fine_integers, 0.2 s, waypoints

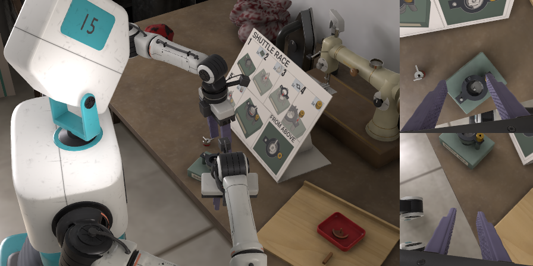R 405 10 111, 11 42 -90, 97 -26 0, 37. L 461 250 111, 11 2 -99, 17 -99 0, 71. Camera 71 -966 1189, 20 75 -63, 97 -26 0
40455,995,11079,-22372,-17191,-5086,3730,46068,24959,11103,-31112,-2683,-1803,7118

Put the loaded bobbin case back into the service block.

40439,1008,11082,-22382,-17197,-5088,3730,45668,30071,11279,-30714,-3465,-3590,7517
